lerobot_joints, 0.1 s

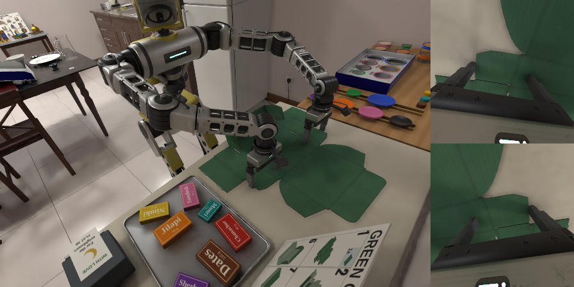R joints 80 3 -98 51 -91 76 -129, 542 -11 14, 0 3 -100, -3 -100 -3, 110. L joints 81 40 -97 64 -89 74 -157, 548 293 14, 0 -3 -100, -2 -100 3, 110. Torso joints 364. Base. Camera 864 -435 604, -62 45 -64, 65 75 -10
{"right_j1.pos": 80.4, "right_j2.pos": 2.7, "right_j3.pos": -98.0, "right_j4.pos": 50.9, "right_j5.pos": -91.2, "right_j6.pos": 76.3, "right_j7.pos": -129.4, "right_grip.pos": 100, "left_j1.pos": 80.7, "left_j2.pos": 39.8, "left_j3.pos": -97.2, "left_j4.pos": 63.9, "left_j5.pos": -89.2, "left_j6.pos": 74.4, "left_j7.pos": -156.8, "left_grip.pos": 100, "t1.pos": 364.5, "forward.pos": 0.0, "left.pos": 0.0, "turn_left.pos": 0.0}

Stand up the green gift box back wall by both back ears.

{"right_j1.pos": 80.6, "right_j2.pos": 2.7, "right_j3.pos": -97.6, "right_j4.pos": 51.4, "right_j5.pos": -90.8, "right_j6.pos": 76.0, "right_j7.pos": -129.3, "right_grip.pos": 100, "left_j1.pos": 82.0, "left_j2.pos": 39.7, "left_j3.pos": -98.8, "left_j4.pos": 64.6, "left_j5.pos": -87.2, "left_j6.pos": 73.7, "left_j7.pos": -156.6, "left_grip.pos": 100, "t1.pos": 364.7, "forward.pos": 0.0, "left.pos": 0.0, "turn_left.pos": 0.0}
